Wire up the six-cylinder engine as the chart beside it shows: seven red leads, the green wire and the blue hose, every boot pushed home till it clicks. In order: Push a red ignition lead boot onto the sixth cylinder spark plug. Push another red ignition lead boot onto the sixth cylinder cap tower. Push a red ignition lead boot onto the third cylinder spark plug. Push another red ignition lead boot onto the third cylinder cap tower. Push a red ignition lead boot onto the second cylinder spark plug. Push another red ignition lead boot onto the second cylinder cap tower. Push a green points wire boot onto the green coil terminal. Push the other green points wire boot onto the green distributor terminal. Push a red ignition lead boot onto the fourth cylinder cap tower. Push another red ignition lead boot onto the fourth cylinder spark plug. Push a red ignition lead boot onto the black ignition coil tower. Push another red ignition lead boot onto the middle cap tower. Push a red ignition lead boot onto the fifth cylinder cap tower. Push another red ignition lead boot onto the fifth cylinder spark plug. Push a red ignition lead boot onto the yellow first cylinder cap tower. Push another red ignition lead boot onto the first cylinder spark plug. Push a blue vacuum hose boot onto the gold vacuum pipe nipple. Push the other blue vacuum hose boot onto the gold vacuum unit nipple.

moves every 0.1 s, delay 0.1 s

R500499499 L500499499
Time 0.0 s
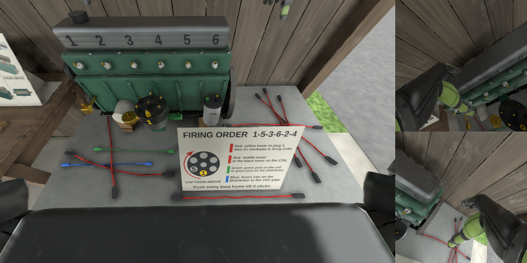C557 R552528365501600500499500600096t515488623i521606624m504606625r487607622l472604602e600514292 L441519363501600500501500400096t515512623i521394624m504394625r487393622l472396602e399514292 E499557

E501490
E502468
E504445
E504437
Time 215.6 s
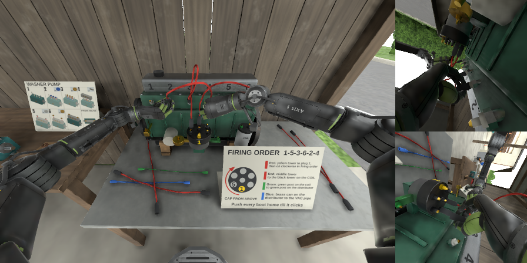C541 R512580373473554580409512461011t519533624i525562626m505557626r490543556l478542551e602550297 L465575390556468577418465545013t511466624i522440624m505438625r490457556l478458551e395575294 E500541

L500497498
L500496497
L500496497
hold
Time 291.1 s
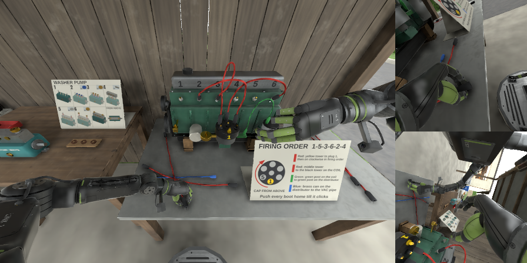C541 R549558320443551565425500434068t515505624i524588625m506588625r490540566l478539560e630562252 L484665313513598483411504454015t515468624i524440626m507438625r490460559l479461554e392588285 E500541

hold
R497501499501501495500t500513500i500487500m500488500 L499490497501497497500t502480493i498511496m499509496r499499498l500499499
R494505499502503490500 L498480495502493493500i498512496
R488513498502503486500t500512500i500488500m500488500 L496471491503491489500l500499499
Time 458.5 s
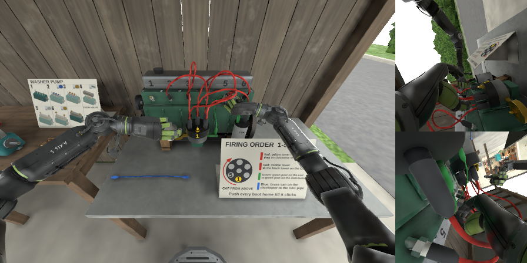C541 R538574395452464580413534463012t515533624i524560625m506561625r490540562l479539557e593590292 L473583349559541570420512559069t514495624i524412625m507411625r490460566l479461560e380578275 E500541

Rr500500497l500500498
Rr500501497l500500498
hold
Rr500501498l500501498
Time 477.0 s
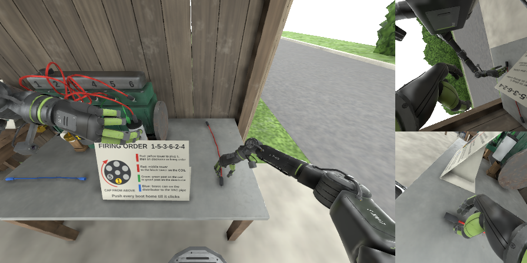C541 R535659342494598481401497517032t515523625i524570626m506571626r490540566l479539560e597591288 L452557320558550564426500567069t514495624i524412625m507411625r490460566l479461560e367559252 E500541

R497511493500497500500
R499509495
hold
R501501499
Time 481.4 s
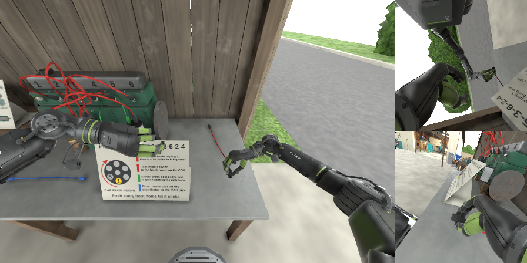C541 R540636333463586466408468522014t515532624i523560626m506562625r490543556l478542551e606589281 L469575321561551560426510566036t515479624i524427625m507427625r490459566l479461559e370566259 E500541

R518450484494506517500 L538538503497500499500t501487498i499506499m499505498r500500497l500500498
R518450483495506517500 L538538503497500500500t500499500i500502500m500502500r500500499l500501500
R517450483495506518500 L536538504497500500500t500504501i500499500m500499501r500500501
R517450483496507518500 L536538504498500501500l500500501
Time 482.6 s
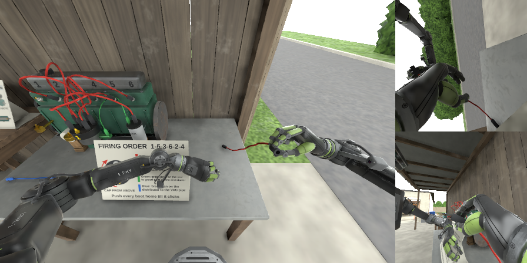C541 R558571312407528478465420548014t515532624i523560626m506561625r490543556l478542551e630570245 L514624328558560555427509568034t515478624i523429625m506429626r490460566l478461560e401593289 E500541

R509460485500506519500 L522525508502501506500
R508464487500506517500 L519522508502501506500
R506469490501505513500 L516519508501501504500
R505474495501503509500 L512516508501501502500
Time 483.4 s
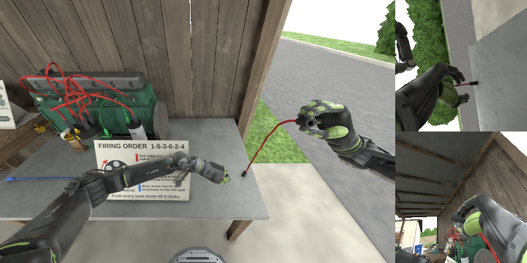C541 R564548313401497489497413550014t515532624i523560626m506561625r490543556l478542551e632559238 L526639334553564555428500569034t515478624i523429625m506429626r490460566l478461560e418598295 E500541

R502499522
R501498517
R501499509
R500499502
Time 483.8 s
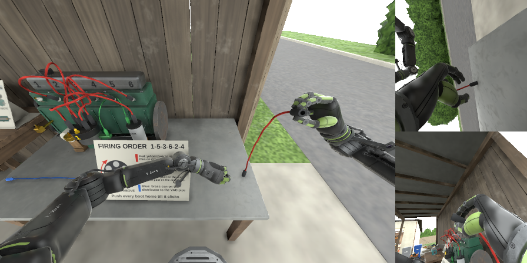C541 R566548322401497489497413550014t515532624i523560626m506561625r490543556l478542551e630571246 L526639334553564555428500569034t515478624i523429625m506429626r490460566l478461560e417598295 E500541

R499499499
hold
hold
hold
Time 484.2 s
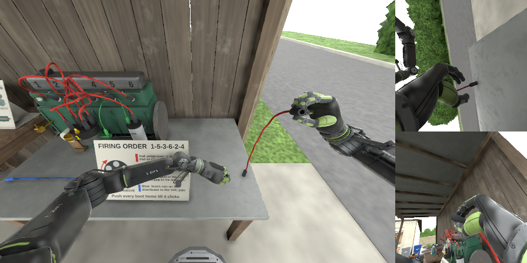C541 R566548323401497489497413550014t515532624i523560626m506561625r490543556l478542551e630572246 L526639334553564555428500569034t515478624i523429625m506429626r490460566l478461560e417598295 E500541

R498499498 L499499500
R497499498
hold
hold
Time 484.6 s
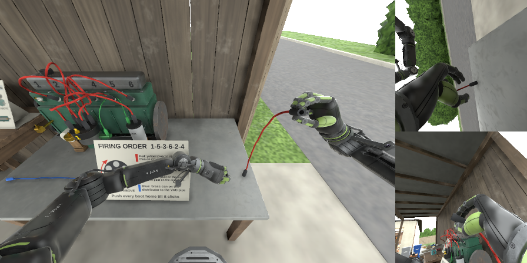C541 R566548323401497489497413550014t515532624i523560626m506561625r490543556l478542551e630571246 L526639334553564555428500569034t515478624i523429625m506429626r490460566l478461560e418598295 E500541

Rt501521492i499488496m500492497
hold
hold
hold
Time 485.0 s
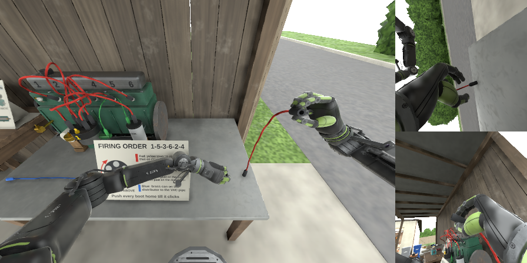C541 R566548323401497489497413550014t515532624i524560626m507562625r490543556l478542551e630572246 L526639334553564555428500569034t515478624i523429625m506429626r490460566l478461560e418598295 E500541

hold
hold
hold
hold
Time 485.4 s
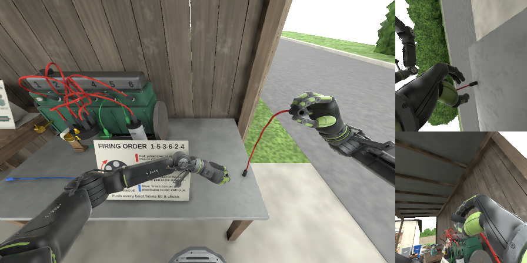C541 R566548323401497489497413550014t515532624i525560626m507562625r490543556l478542551e630572246 L526639334553564555428500569034t515478624i523429625m506429626r490460566l478461560e418598295 E500541

hold
hold
Rm499490496
hold
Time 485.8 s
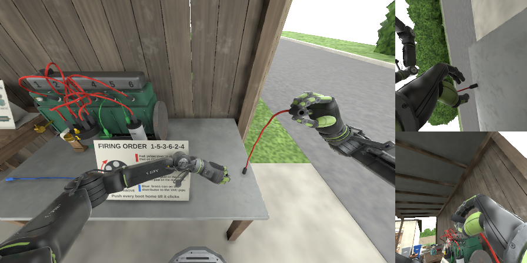C541 R566548323401497489497413550014t515532624i525560626m507562625r490543556l478542551e630572246 L526639334553564555428500569034t515478624i523429625m506429626r490460566l478461560e418598295 E500541

hold
hold
hold
hold
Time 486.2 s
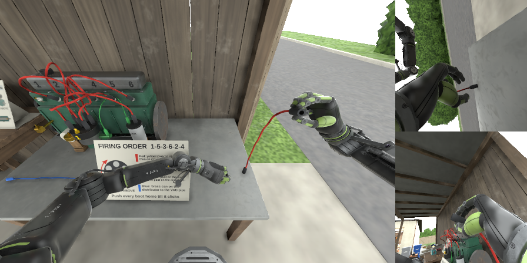C541 R566548323401497489497413550014t515532624i525560626m506562625r490543556l478542551e630572246 L526639334553564555428500569034t515478624i523429625m506429626r490460566l478461560e418598295 E500541

hold
Rt503521493
hold
hold
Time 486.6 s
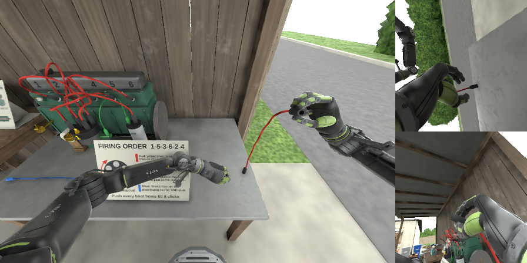C541 R566548323401497489497413550014t515532624i525560626m506562625r490543556l478542551e630572246 L526639334553564555428500569034t515478624i523429625m506429626r490460566l478461560e418598295 E500541

hold
hold
hold
hold
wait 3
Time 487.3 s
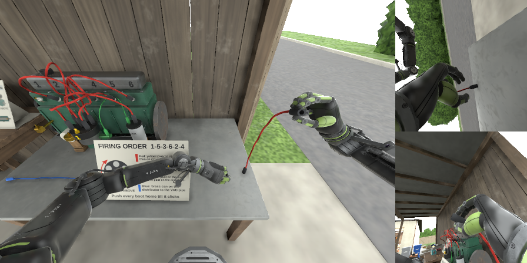C541 R566548323401497489497413550014t516532624i525560626m506561625r490543556l478542551e630572246 L526639334553564555428500569034t515478624i523429625m506429626r490460566l478461560e418598295 E500541

hold
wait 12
R499499507
R499499517
R499500528
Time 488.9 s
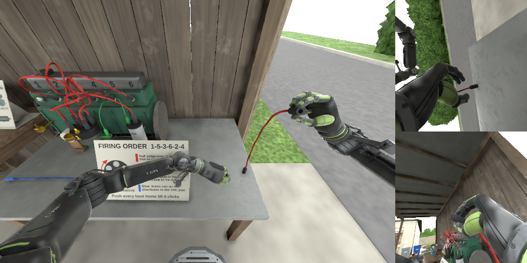C541 R566548325401497489497413550014t516532624i525560626m506561625r490543556l478542551e629573248 L526639334553564555428500569034t515478624i523429625m506429626r490460566l478461560e418598295 E500541

R499501533
R498501530
R498500522500500500500
R498499510
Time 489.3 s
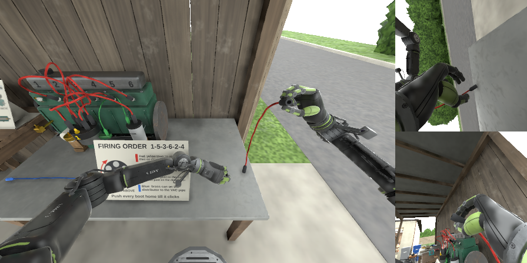C541 R566549338401497489497413550014t516532624i525560626m506561625r490543556l478542551e623580260 L526639334553564555428500569034t515478624i523429625m506429626r490460566l478461560e418598295 E500541

hold
R499498498 L499498499
hold
hold
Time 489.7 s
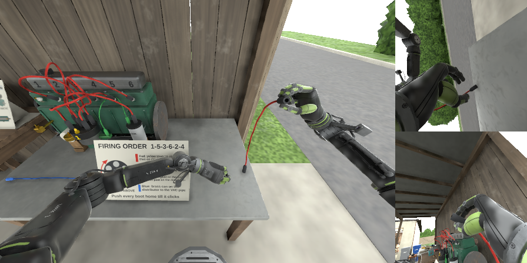C541 R566549340401497489497413550014t516532624i525560626m506561625r490543556l478542551e622581263 L526639334553564555428500569034t515478624i523429625m506429626r490460566l478461560e418598295 E500541

hold
Rt501521492i497487495
hold
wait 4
L499499499
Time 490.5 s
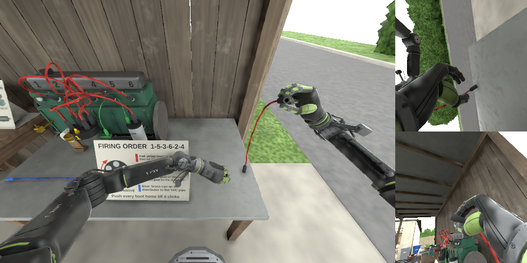C541 R566549340401497489497413550014t515532624i524560626m506561625r490543556l478542551e622581263 L526639334553564555428500569034t515478624i523429625m506429626r490460566l478461560e418598295 E500541

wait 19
Rt501521493
hold
hold
hold
hold
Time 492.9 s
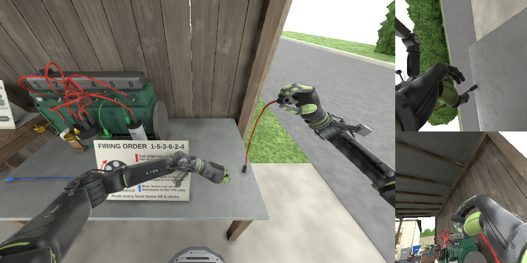C541 R566549340401497489497413550014t515531624i524560625m506561625r490543556l478542551e622581263 L526639334553564555428500569034t515478624i523429625m506429626r490460566l478461560e417598295 E500541

hold
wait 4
L510504504499498501500
L521509510498495501500
L532513514496491502500
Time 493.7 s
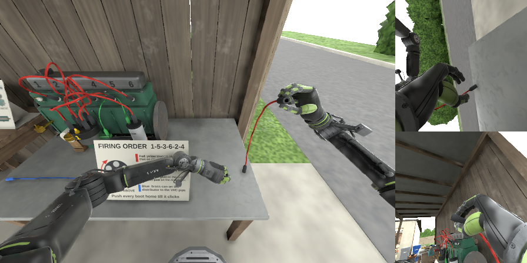C541 R566549340401497489497413550014t515531624i524560625m506561625r490543556l478542551e622581263 L528640335552565555427500568034t515478624i523429625m506429626r490460566l478461560e420598296 E500541

L538516515495487503500
L541516515496485502500
L542516514497485501500
L542517512498486500500e553504497
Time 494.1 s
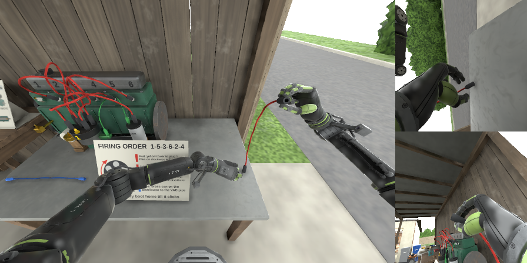C541 R566549340401497489497413550014t515531624i524560625m506561625r490543556l478542551e622581262 L543647342540570559416502555034t515478624i523429625m506429626r490460566l478461560e437599299 E500541

L541517510500486499500e553500496
L533516509503489498500e545502492
L524515509505493496500e536505489
L514514510503496497500e528499493
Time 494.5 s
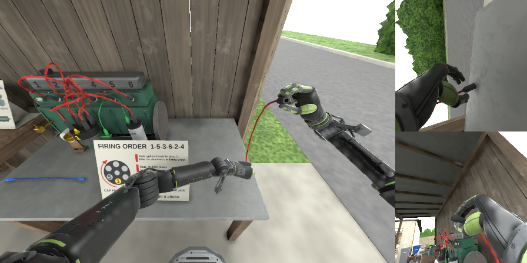C541 R566549340401497489497413550014t515531624i524560625m506561625r490543556l478542551e622581263 L560655347529570565408503538034t515478624i523429625m506429626r490460566l478461560e458600297 E500541

L507512511e524491498
L503509511e522492497
L501506509e518496495
L501504504501499500500
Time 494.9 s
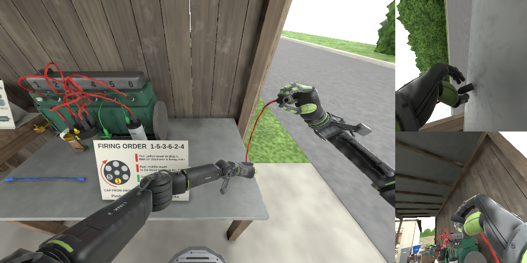C541 R566549340401497489497413550014t515531624i524560625m506561625r490543556l478542551e622581263 L565661352528568568406504535034t515478624i523429625m506429626r490460566l478461560e469598295 E500541

L500502502
hold
hold
L499498499
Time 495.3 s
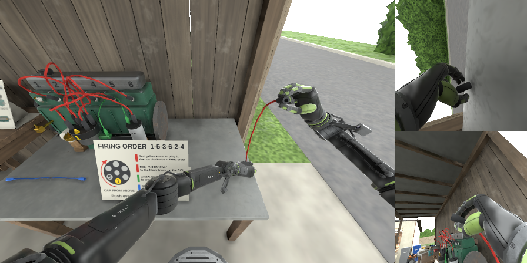C541 R566549340401497489497413550014t515531624i524560625m506561625r490543556l478542551e621581263 L565663354528567569406504534034t515478624i523429625m506429626r490460566l478461560e472599293 E500541

hold
hold
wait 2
Lt500494500i500504500m500505500
hold
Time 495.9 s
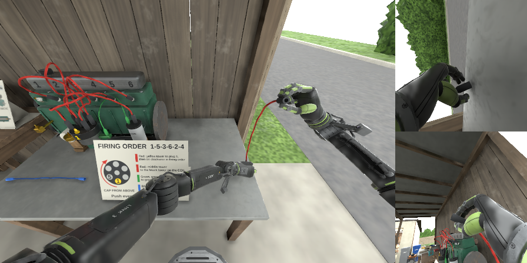C541 R566549340401497489497413550014t515531624i524560625m506561625r490543556l478542551e622581263 L565663354528567569406504534034t515478624i523429625m506429626r490460566l478461560e473599293 E500541

Li500504500m500506500
Lt500495500i500504500m500506500
Li500504500m500506500
Lt500496500i500504500m500506500
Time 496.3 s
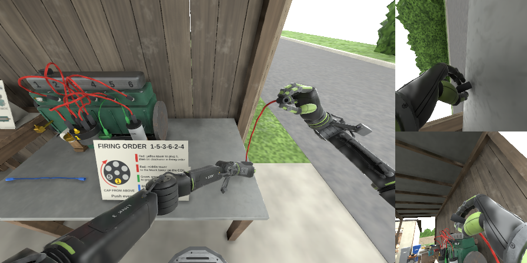C541 R566549340401497489497413550014t515531624i524560625m506561625r490543556l478542551e622581263 L565663354528567569406504534022t515471624i523434625m506436626r490460566l478461560e473599293 E500541

Lt500495500i500504500m500506500
Lt499500499i500504500m500501499
Lt500497499i501500500m500502499
Lt500493498i500501499m500504498r500500498l501500499
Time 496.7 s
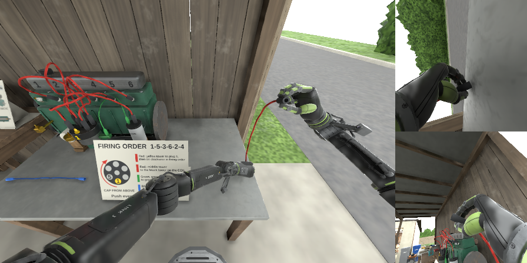C541 R566549340401497489497413550014t515531624i524560625m506561625r490543556l478542551e622581263 L565663354528567569406504534016t515470625i524438626m506440626r490460566l478461560e473599293 E500541

Lm500504499r500500497l501500497
Lt500494499r500500497
Lr500500497l500500498
hold
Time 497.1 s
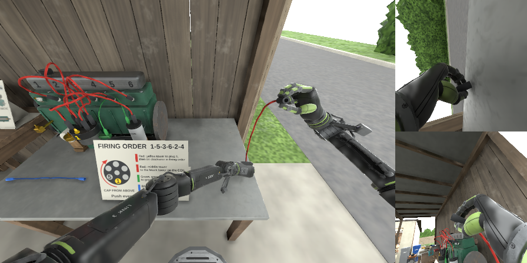C541 R566549340401497489497413550014t515531624i524560625m506561625r490543556l478542551e622581263 L565663354528567569406504534015t515469625i524437625m507440626r490460564l479461557e473599293 E500541

Lr500499498l500499498
hold
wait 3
L498497497
hold
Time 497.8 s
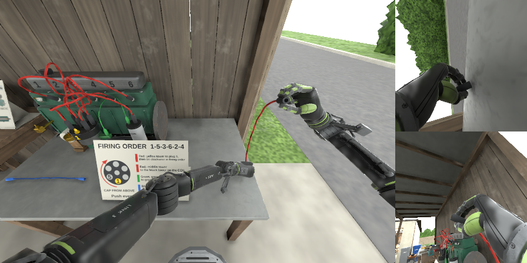C541 R566549340401497489497413550014t515531624i524560625m506561625r490543556l478542551e622581263 L565663354528567569406504534015t515469625i524437625m507440626r490459561l479460555e473599293 E500541

hold
L499498498
hold
hold
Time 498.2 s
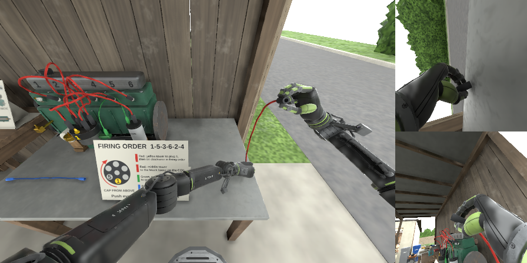C541 R566549340401497489497413550014t515531624i524560625m506561625r490543556l478542551e622581263 L565663354527567569406504534015t515469625i524437625m507440626r490459561l479460555e472598293 E500541

Lt501496499m500503499
Lt500499500i500501500m500501500
Rt503522493i498488496 Lt500501500i500499500m500499500
Lt500503500i500496500m500496500
Lt500505500i500494500m500493500
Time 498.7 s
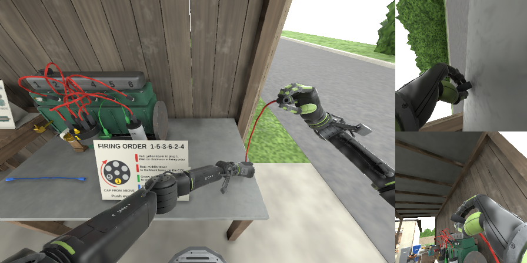C541 R566549340401497489497413550014t515531624i524560625m506561625r490543556l478542551e622581263 L565662354528567569406504534017t516470625i524437625m507439626r490459561l479460555e472598293 E500541

Lt499505499m500492499r500500502l500500502
Li500499500m500495499r500501503
hold
Lt500500501r500500502l500500502
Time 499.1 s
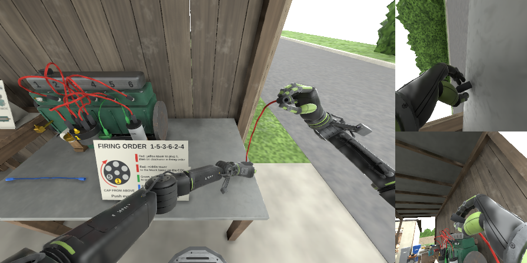C541 R566549340401497489497413550014t516531624i524560626m506561625r490543556l478542551e622581263 L565662354528567569406504534029t515475624i524432625m507431625r490459563l478460556e472598293 E500541

L498498498t500499500i500499500m499501500r500500502
L498498497t500499500i500499500
L498497497l500501501
L498497497r500500501
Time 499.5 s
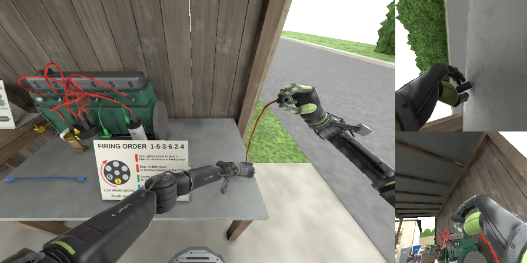C541 R566549340401497489497413550014t516532624i524560626m506561625r490543556l478542551e622581263 L565662353528567569406504534028t515475624i524432625m506432625r490460565l478460558e471598294 E500541

L498498497
L499498497l501500501
hold
hold
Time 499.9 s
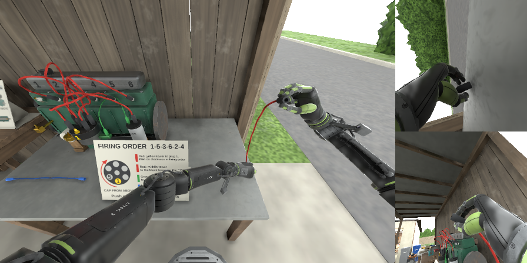C541 R566549340401497489497413550014t516532624i524560626m506561625r490543556l478542551e622581263 L565662353527567569406504534028t515474624i524432625m506432625r490460566l478461559e471598294 E500541

Lt500498500i500501500m500502500
Lt500495500i500504500m500505500
hold
Lt500496500i500504500m500505500
Lt500496500i500504500m500505500
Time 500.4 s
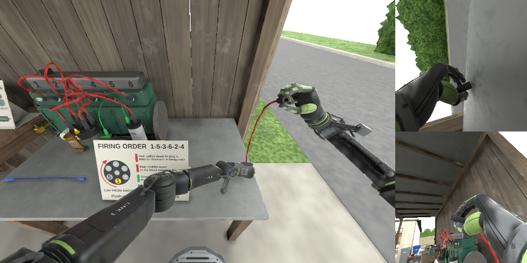C541 R566549340401497489497413550014t516532624i524560626m506561625r490543556l478542551e622581263 L565662353528567569406504534020t515471624i524435625m506436625r490460566l479461560e471598294 E500541

Lt500499500i500504500m500505500
Lt500501500i500504500m500499500
Lt500496499i499500500m500502499
Lt500493499r500500498l500500498
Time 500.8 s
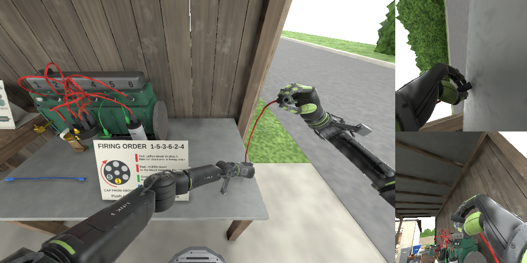C541 R566549340401497489497413550014t516532624i524560626m506561625r490543556l478542551e622581263 L565662353528567569406504534017t515471625i524438625m506439626r490460566l479461560e471598294 E500541

Lm500503499r500500497
Li500502500l500500497
Li500502499m500504498r500500497
Ll500499498
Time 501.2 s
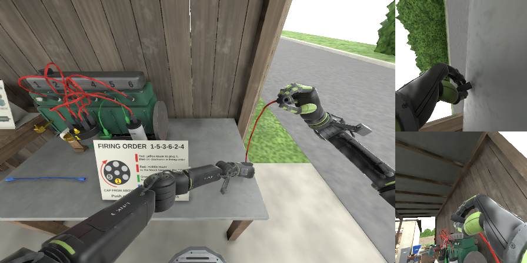C541 R566549340401497489497413550014t516532624i524560626m506561625r490543556l478542551e622581263 L565662353528567569406504534016t515469625i523437626m506438626r490460564l479461557e471598294 E500541

hold
Lm500503499r499499499
hold
hold
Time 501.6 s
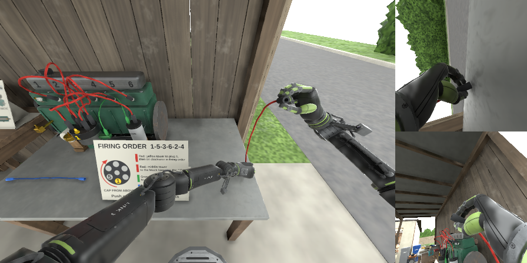C541 R566549340401497489497413550014t516532624i524560626m506561625r490543556l478542551e622581263 L565662353527567569406504534016t515469625i523438625m506438625r490459561l479460555e471598294 E500541

hold
hold
Rt501521492
hold
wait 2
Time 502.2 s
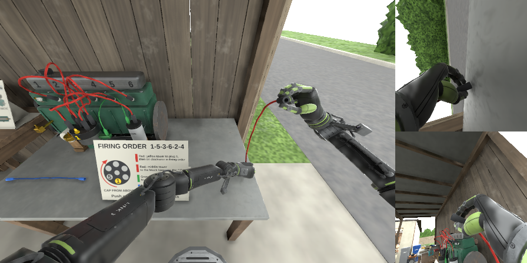C541 R566549340401497489497413550014t515532624i524560626m506561625r490543556l478542551e622581263 L565662353528567569406504534016t515469625i523438625m506438626r490459561l478460555e471598294 E500541

hold
hold
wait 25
R499500498501500499500t503527489i497484493m500488494 L498496498500501499500t501488496i500504499m500506498
R499501497504502497500t503528489i497483493 L497490498500502498500t502478492i499509498m500511496r500499499l500500499
